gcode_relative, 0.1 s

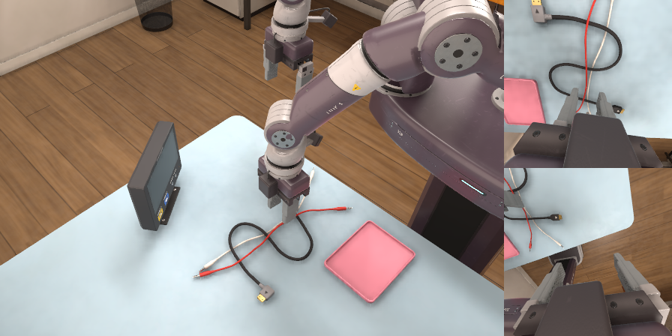R 249 -331 190, 0 0 -100, 0 -100 0, 94. L 393 -152 61, -1 1 -100, 1 -100 -1, 36. Base. Camera 741 242 762, -38 -55 -74, -81 58 -1

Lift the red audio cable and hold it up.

T2 G91 G1 X0.4 Y-0.2 Z-1.1
